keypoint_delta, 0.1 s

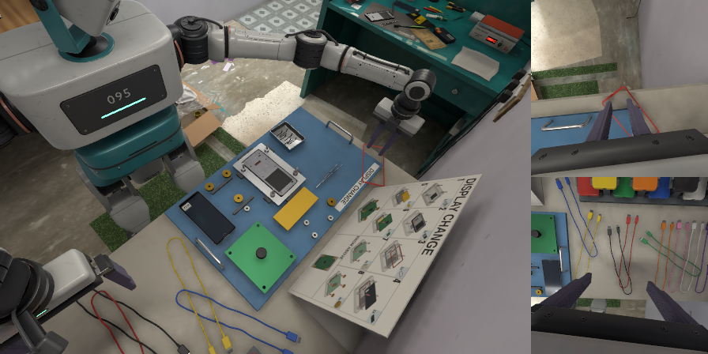R -253 540 49, 0 100 0, -76 0 -65, 128. L 425 704 555, 0 100 0, 76 0 -65, 33. Base. Camera 1598, 7 85 52, 100 -8 0

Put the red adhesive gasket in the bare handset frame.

L500501501503500503497500496 B500500500
